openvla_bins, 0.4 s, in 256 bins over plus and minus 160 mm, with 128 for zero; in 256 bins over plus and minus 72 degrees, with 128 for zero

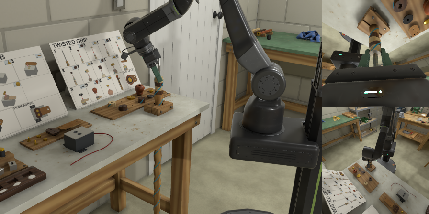R -9 -122 1510, 40 82 41, -17 -38 91, 30. Base. Camera 600, 2 -93 -37

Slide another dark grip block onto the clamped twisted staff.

128 128 128 128 128 128 100 128 128 128
